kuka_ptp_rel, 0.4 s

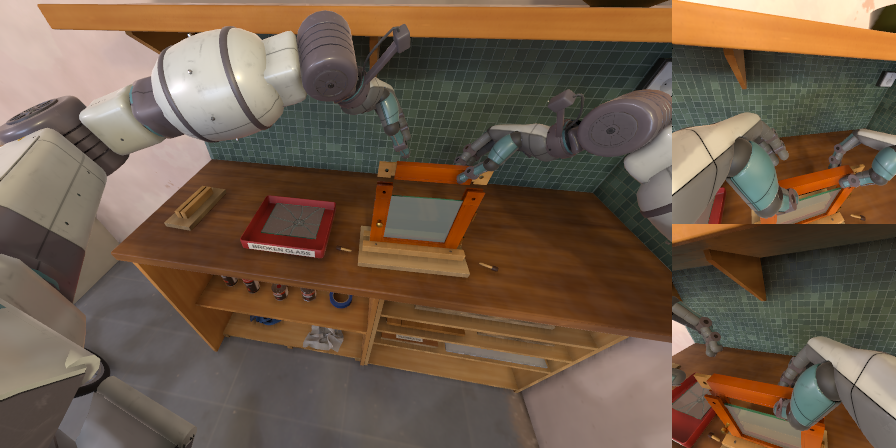R joints 78 48 -58 107 79 -59 52, 692 -58 298, -13 57 -81, 97 24 1, 13, tips 21 41 153, 29 74 154, 6 75 154. L joints 95 55 -71 123 61 -69 98, 648 87 366, 15 -56 -82, -97 -25 0, 50, tips 21 -23 153, 30 -93 155, 6 -93 155. Torso joints 562. Base. Head 22 43. Camera 114 31 605, 67 27 -69, 37 -93 0

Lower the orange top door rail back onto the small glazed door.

R: PTP_REL {A1 -0.66, A2 0.14, A3 -0.07, A4 -0.02, A5 -0.27, A6 0.51, A7 -0.33}
R: GRIP(0.0)
L: PTP_REL {A1 -0.01, A2 -0.03, A3 -0.01, A4 -0.05, A5 0.00, A6 0.01, A7 -0.03}
L: GRIP(50.2)
